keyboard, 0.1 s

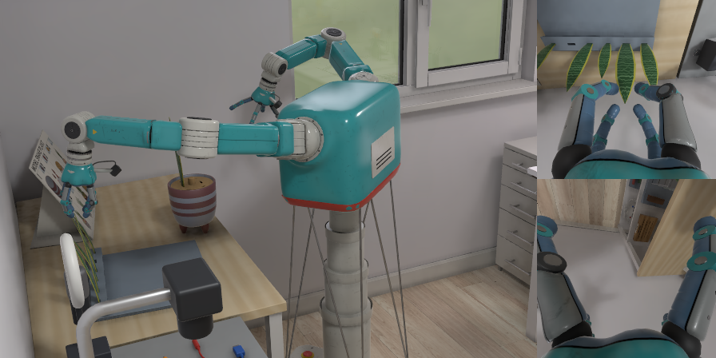R -80 663 2342, -36 93 9, -91 -37 19, 126, tips 0 -94 107, 94 0 109, 0 95 109, -95 0 109. L -507 651 1568, -16 99 -4, 86 12 -49, 33, tips 0 24 123, 23 0 123, 0 -23 123, -23 0 123. Base. Camera 920, -2 35 94, 100 5 0

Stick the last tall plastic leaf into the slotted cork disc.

L> a3 f10
